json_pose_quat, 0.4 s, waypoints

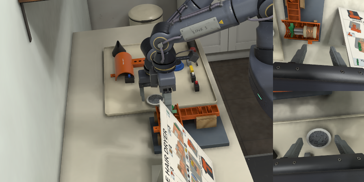R 537 -55 796, 0 -14 -99, 100 0 0, 83. L 519 208 967, 0 0 -100, 0 100 0, 60. Base. Camera 617 1322 1810, -1 -81 -58, -99 7 -9
{"right": {"position": [0.537, -0.055, 0.796], "rotation": [0.049, 0.704, 0.706, -0.051], "gripper": 0.083}, "left": {"position": [0.519, 0.208, 0.967], "rotation": [0.000, -0.001, 1.000, -0.001], "gripper": 0.060}, "base": [0.000, 0.000, 0.000]}

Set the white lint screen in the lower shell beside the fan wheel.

{"right": {"position": [0.538, -0.055, 0.780], "rotation": [0.050, 0.704, 0.707, -0.050]}}
